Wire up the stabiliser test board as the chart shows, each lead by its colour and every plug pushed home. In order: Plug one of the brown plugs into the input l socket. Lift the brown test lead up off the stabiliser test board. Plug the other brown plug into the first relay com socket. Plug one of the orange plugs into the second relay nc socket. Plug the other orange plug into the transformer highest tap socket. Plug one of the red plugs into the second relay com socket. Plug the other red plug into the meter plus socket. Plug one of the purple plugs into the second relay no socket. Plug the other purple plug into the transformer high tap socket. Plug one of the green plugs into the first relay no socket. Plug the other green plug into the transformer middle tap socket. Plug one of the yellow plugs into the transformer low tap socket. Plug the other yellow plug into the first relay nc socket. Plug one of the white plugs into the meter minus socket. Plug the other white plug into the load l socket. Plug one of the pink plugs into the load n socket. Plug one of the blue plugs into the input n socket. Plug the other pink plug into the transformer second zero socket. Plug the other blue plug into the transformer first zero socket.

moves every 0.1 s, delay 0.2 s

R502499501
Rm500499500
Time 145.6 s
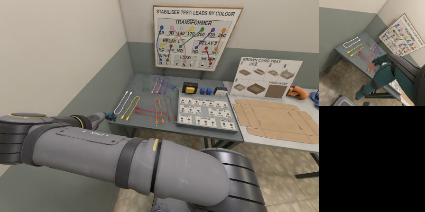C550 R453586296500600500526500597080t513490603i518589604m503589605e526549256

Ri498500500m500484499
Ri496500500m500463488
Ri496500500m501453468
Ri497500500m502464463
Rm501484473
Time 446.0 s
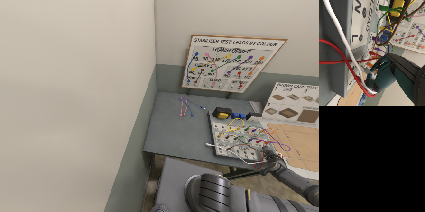C550 R673670301582558505494500600002t515528591i515547592m506538553e604581236

R502501502
R503502502
R503504502
R502504501e503507497
R501503501
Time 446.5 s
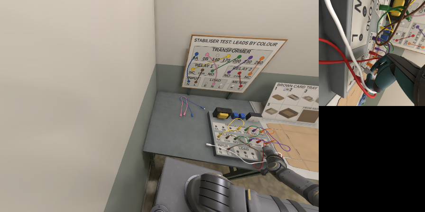C550 R673671302582558505494500600002t515528591i515547592m506538553e604581237

hold
hold
hold
R498500498
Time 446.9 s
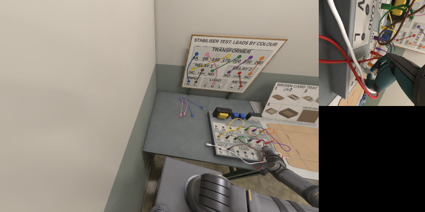C550 R674672302582558505494500600002t515528591i515547592m506538553e604583236

R495500496
hold
R497502499
R500503500
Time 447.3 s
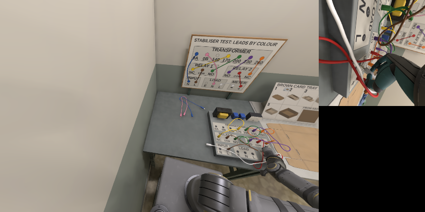C550 R673672301582558505494500600002t515528591i515547592m506538553e604583235

R500503500
R500503501
hold
R500502501
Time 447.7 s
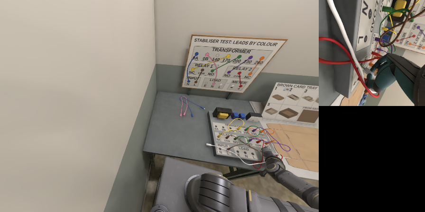C550 R673673300582558505494500600002t515528591i515547592m506538553e604583235

hold
Rt500508497i501492496
R499501500500500500500t501509496i502491495
Rt501510495i502490494
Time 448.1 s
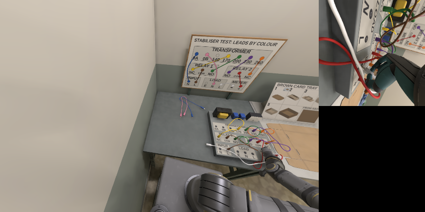C550 R673673301582558505494500600002t515528591i515547592m506538553e605583235

Rt501512494i502489493
Rt501513493i502488492
Ri501487492
hold
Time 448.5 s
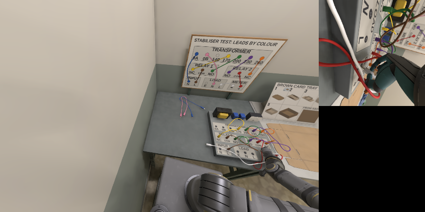C550 R673673301582557505494500600002t515528591i517548593m506538553e605583235

hold
R498501501
R496501501
R494502501
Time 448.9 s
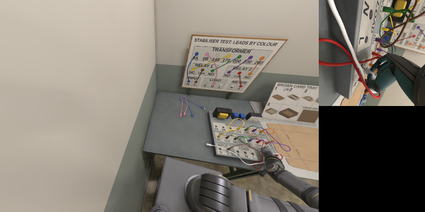C550 R672673301582558505494500600001t514528591i516548592m506538553e605584235

R493502501
R493503501
R493503501
hold
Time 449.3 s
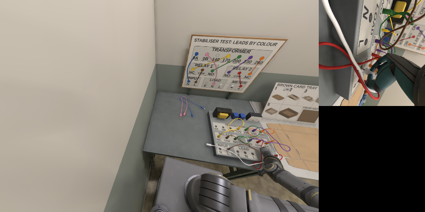C550 R671673301582557505494500600001t513529590i516548593m506538553e604583236

hold
hold
R499502501
R500503501
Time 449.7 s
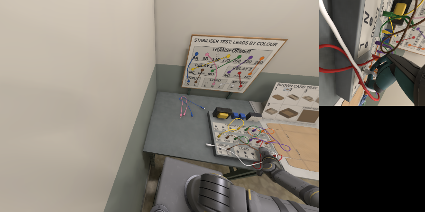C550 R670674301582557505494500600001t513529591i516548593m506538553e604583236

R500504501
R500505501
R500507501
R500508501
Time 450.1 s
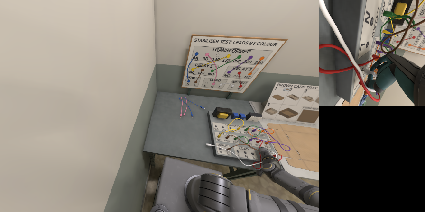C550 R670674301582557505494500600001t513529591i516548593m506538553e605583236

R500509501
R500510500
hold
hold
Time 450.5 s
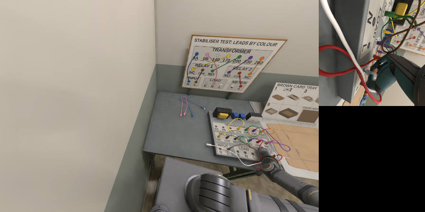C550 R670676302582557505494500600001t511528590i516548592m506538553e606584237

hold
hold
R501500501500500500500
hold
hold
